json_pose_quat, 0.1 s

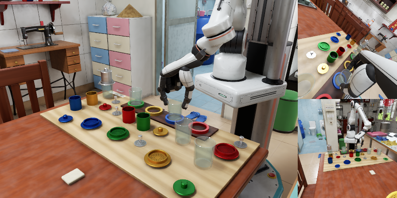R 464 155 843, -2 1 -100, 54 -84 -2, 33, tips 21 29 177, 21 104 178, 9 64 89, -14 60 80, -31 60 72. Camera 902 832 1189, -41 -83 -38, -90 44 -1
{"arm": {"position": [0.464, 0.155, 0.843], "rotation": [0.009, -0.959, -0.282, 0.005], "gripper": 0.033, "thumb": [0.021, 0.029, 0.177], "index": [0.021, 0.104, 0.178], "middle": [0.009, 0.064, 0.089], "ring": [-0.014, 0.060, 0.080], "little": [-0.031, 0.060, 0.072]}}

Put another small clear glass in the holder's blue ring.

{"arm": {"position": [0.464, 0.155, 0.841], "rotation": [0.009, -0.959, -0.282, 0.004], "gripper": 0.035, "thumb": [0.021, 0.027, 0.177], "index": [0.021, 0.106, 0.178], "ring": [-0.014, 0.059, 0.080], "little": [-0.030, 0.060, 0.072]}}
